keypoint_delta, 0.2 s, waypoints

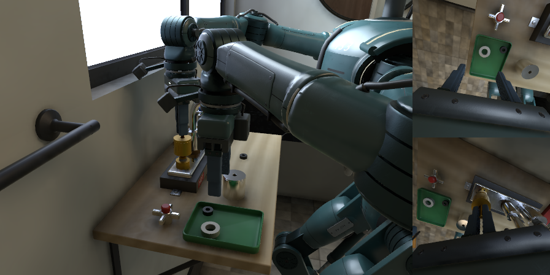R -52 251 651, 1 100 0, -36 1 93, 7. L 26 264 456, 1 100 -1, 25 0 97, 64. Base. Camera 392, 0 38 92, 100 -1 0

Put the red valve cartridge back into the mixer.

R500510500497500506503500494 L499499500501500502502501501 B500500500
